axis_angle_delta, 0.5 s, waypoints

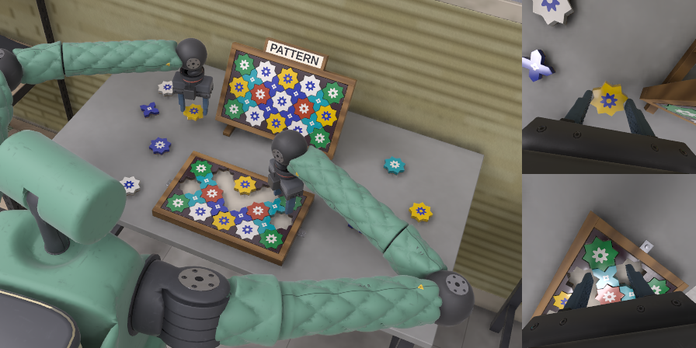R 589 -305 56, 0 0 -100, -76 -65 0, 59. L 841 39 62, 0 0 -100, 10 -99 0, 59. Base. Camera -446 -474 1384, 63 14 -76, 27 -96 4

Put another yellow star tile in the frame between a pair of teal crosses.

right position: 1.4 -15.0 0.4; rotation: 0.00 0.00 1.00 21.3; gripper: 5.8
left position: -18.1 -5.5 0.8; rotation: 0.02 -0.01 1.00 6.4; gripper: 4.9
base: 0.0 0.0 0.0
